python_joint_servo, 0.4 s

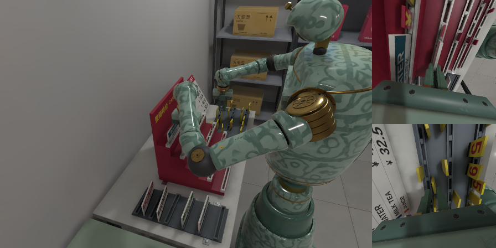R joints 52 55 -63 100 97 -102 -30, 441 -319 97, 0 0 -100, -98 -21 0, 16. L joints 65 30 -58 103 122 -142 -148, 459 148 220, 0 1 -100, -100 -8 0, 5. Torso joints 378. Base. Camera 138 834 824, 35 -74 -58, -91 -40 -3
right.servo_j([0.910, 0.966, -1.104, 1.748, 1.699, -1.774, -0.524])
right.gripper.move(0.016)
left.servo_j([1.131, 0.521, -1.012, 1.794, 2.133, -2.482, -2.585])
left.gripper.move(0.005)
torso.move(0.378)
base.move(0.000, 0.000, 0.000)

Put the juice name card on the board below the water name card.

right.servo_j([0.891, 0.953, -1.105, 1.725, 1.670, -1.748, -0.546])
left.servo_j([1.128, 0.522, -1.011, 1.800, 2.130, -2.479, -2.584])
left.gripper.move(0.016)
